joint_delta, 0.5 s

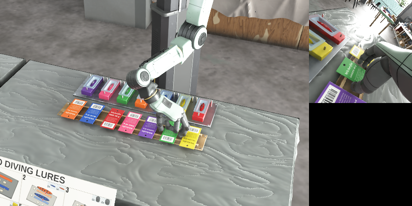R joints 74 12 79 37 -103 -106, 302 -350 30, 3 2 -100, 80 60 3, 61, tips 20 16 149, 30 96 150, 8 96 150, -14 48 80. Torso joints 785. Base. Camera 1232 -1118 1113, -63 46 -62, 58 82 2

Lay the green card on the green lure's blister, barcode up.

R500501487498510493496t500503500i500497500m500496500r500501500 B500500500
